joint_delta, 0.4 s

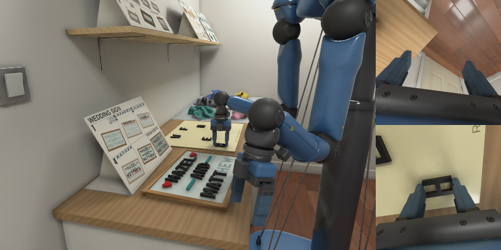R joints 1 -12 121 0 -109 -75, 356 -222 24, 0 0 -100, -96 28 0, 49. L joints 37 0 124 0 -112 -19, 374 435 108, 17 12 -98, -30 95 6, 94. Torso joints 677. Base. Camera 501 944 463, 1 -96 -28, -100 -1 -2

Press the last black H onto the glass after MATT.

R478508522500471521490 B500500500
